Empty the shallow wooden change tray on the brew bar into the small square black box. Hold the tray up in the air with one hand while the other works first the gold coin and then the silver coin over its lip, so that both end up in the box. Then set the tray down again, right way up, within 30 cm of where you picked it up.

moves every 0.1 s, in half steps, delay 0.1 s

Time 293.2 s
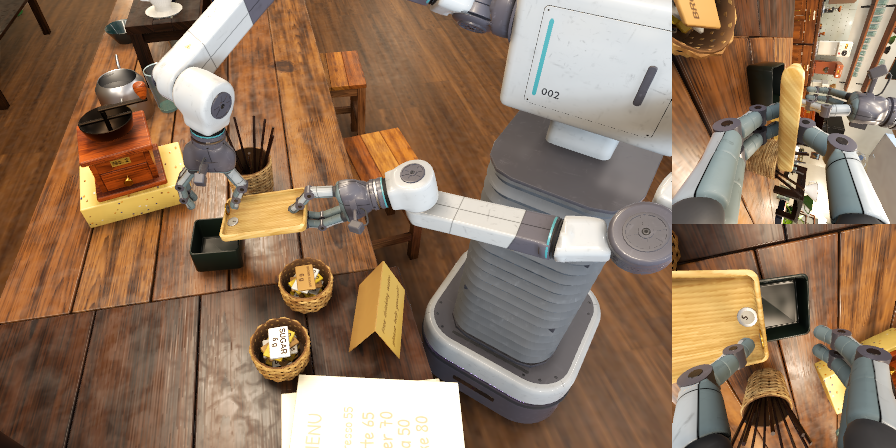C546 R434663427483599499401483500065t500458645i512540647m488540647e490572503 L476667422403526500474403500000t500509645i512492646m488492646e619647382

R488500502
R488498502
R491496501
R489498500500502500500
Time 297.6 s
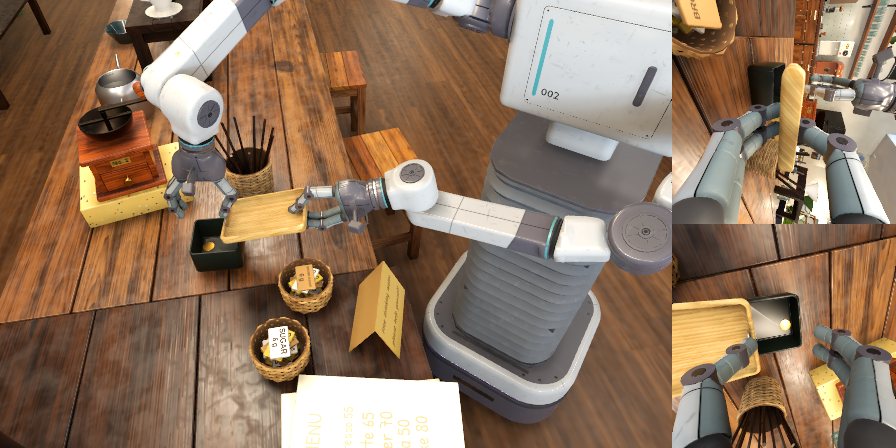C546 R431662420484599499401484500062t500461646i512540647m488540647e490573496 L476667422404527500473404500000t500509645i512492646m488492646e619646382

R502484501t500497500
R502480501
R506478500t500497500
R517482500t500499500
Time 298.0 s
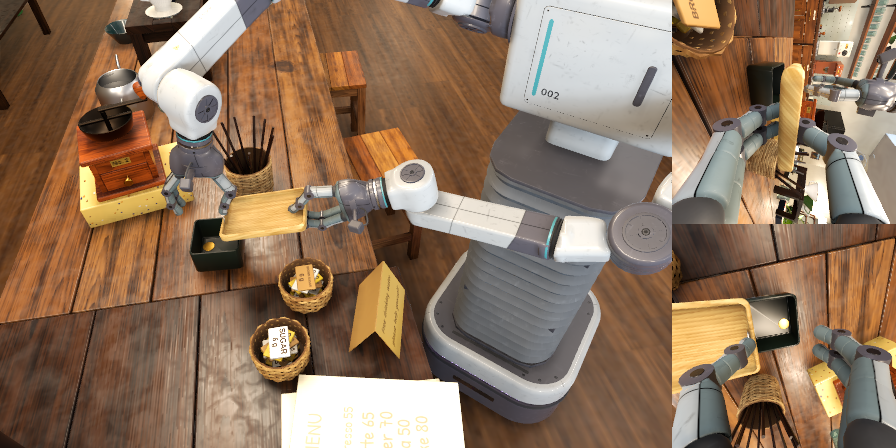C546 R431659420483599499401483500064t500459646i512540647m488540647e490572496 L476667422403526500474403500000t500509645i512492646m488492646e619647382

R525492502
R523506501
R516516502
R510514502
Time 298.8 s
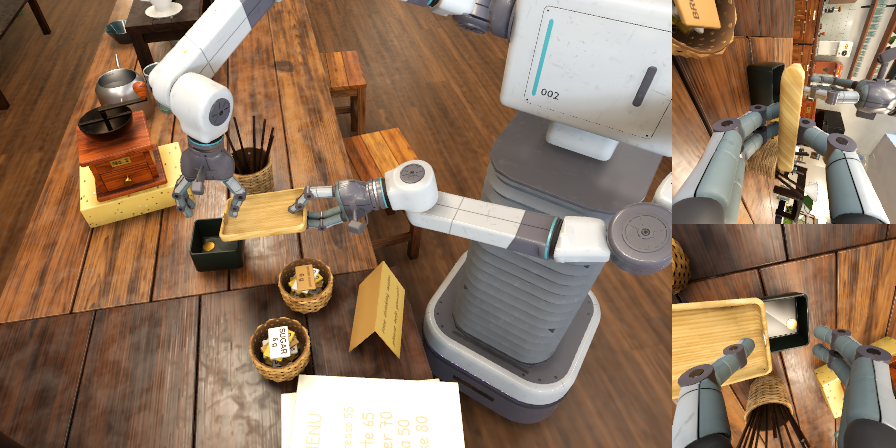C546 R435661420483599499401483500065t500458646i512540647m488540647e491571498 L476667422403526500474403500000t500509645i512492646m488492646e619647382

R501502503
R497508503502500501500
R492510503
R488504502
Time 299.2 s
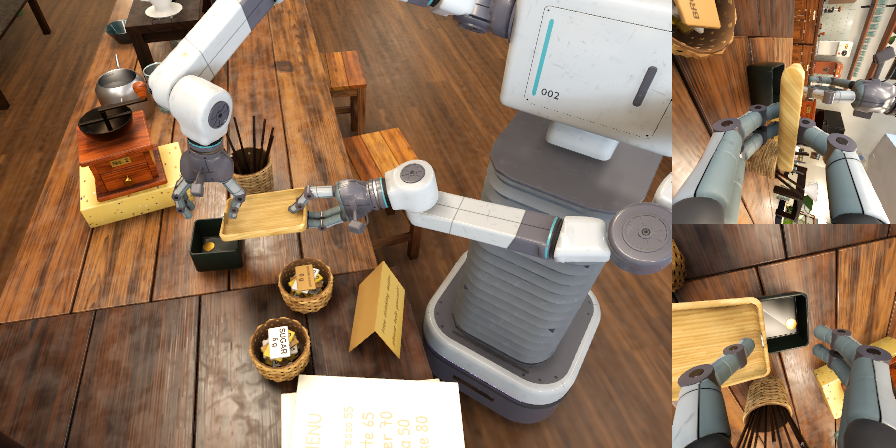C546 R434663420483599500401483500065t500458646i512540647m488540647e490572497 L476667422403526500474403500000t500509645i512492646m488492646e619647382

R488500502
R491498501
R491498501
R488498502
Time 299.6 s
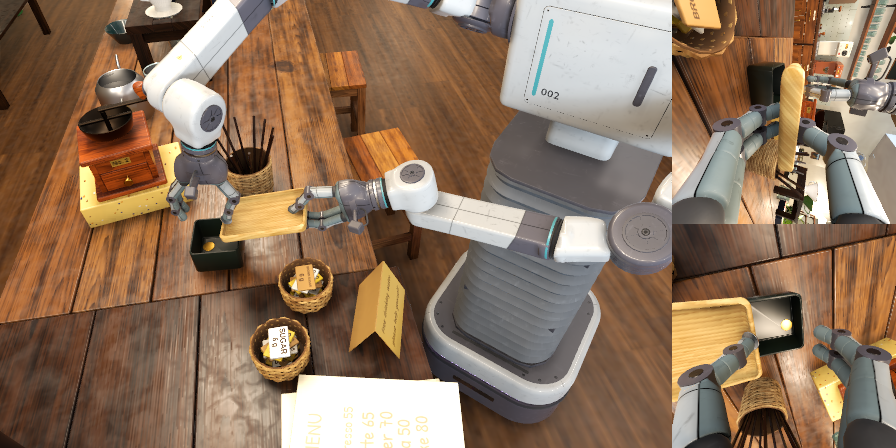C546 R431664420483599500401483500066t500458646i512540647m488540647e490573495 L476667422403526500474403500000t500509645i512492646m488492646e619647382

R488498502
R488498502
R488502502
R491502501
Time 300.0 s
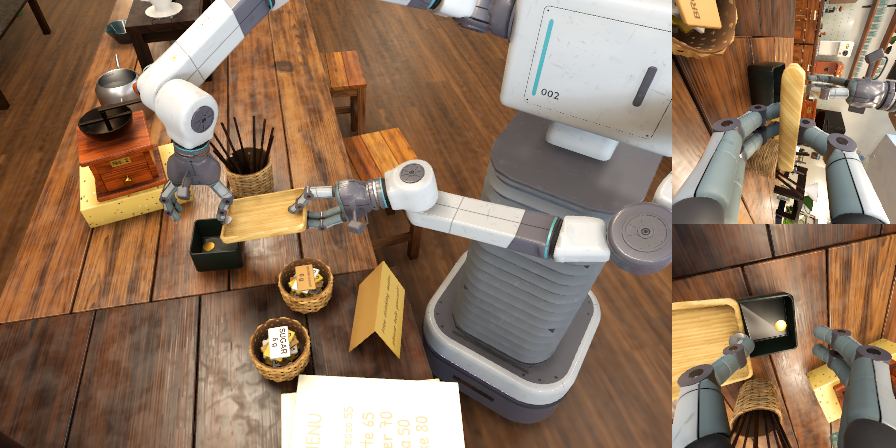C546 R428664420483599500401483500065t500458646i512540647m488540647e490574494 L476667422404526500474404500000t500509645i512492646m488492646e619646382

R494488500
R498472499
R508456501
R516452502
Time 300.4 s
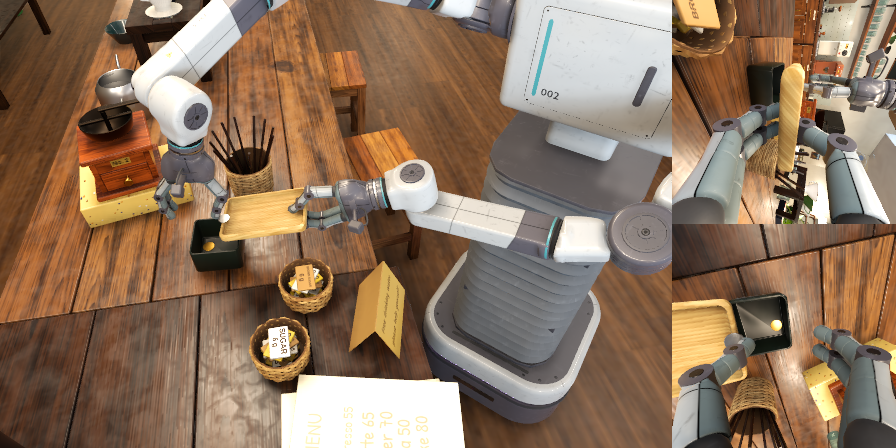C546 R426661420483599500401483500065t500458646i512540647m488540647e490575493 L476667422403526500474403500000t500509645i512492646m488492646e619647382

R518456503
R514466502
R510478502
R506488500
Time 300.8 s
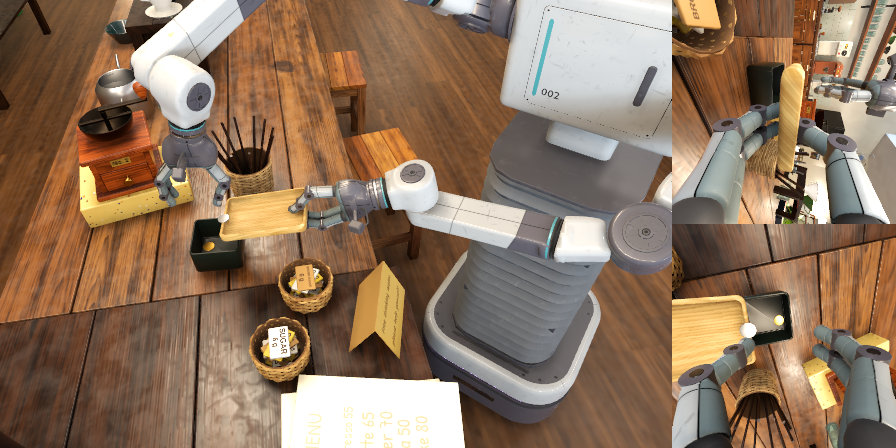C546 R429653421483599500401483499065t500458646i512540647m488540647e491570496 L476667422403526500474403500000t500509645i512492646m488492646e619647382

hold
hold
R504494501
hold
R504498501
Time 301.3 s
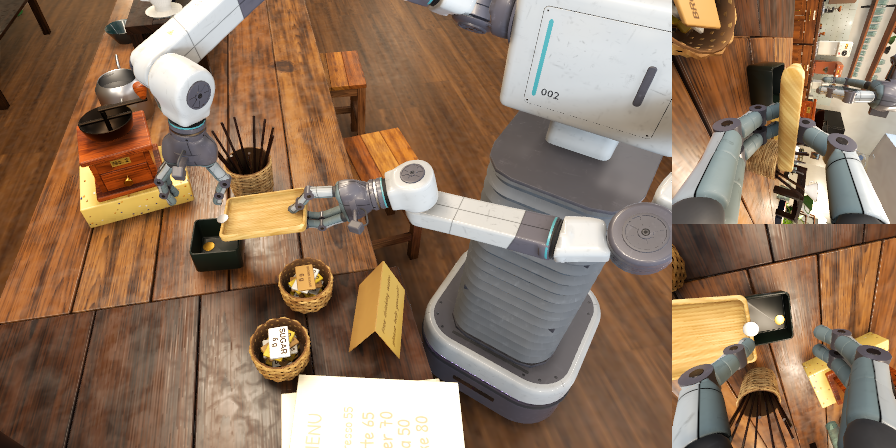C546 R429653420483599500401483500065t500458646i512540647m488540647e491570496 L476667422403526500474403500000t500509645i512492646m488492646e619647382

R513506501
R522514498
R526522500e495514502
R523528501
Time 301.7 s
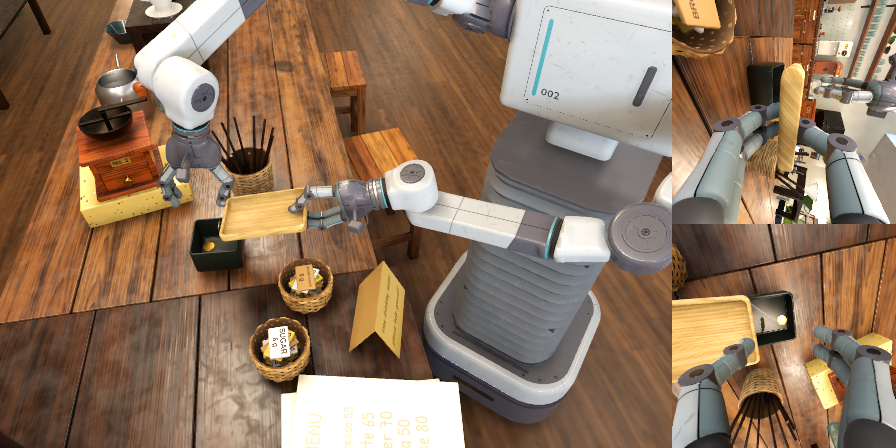C546 R431655420483599500401483500065t500458646i512540647m488540647e491570497 L476667422403526500474403500000t500509645i512492646m488492646e619647382

R516530502
R508528501
R500518500
R493506501
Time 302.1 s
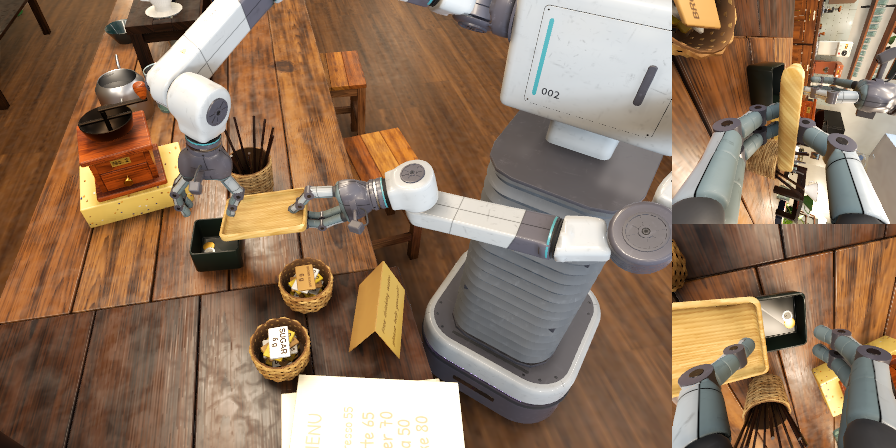C546 R434662420483599500401483500065t500458646i512540647m488540647e490572497 L476667422403526500474403500000t500509645i512492646m488492646e619647382

R488500502
R487498501
R492496499
R496494500
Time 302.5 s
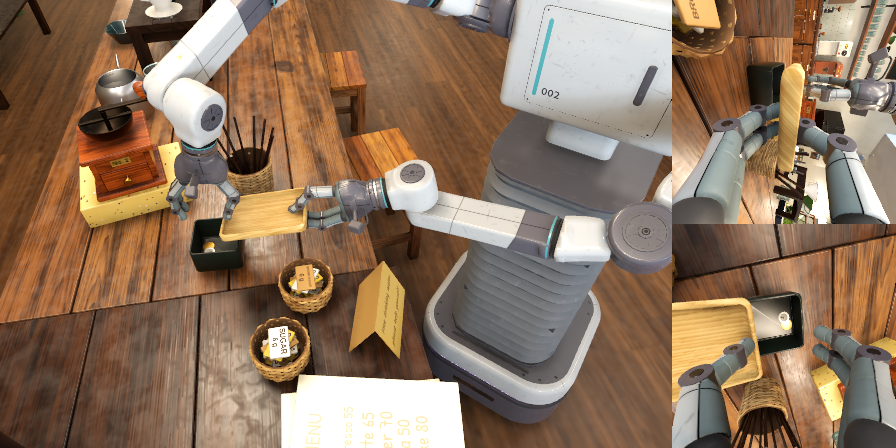C546 R431663420483599500401483500065t500458646i512540647m488540647e490574496 L476667422403526500474403500000t500509645i512492646m488492646e619647382

R497492501
R497488501
R499480502
R500472500
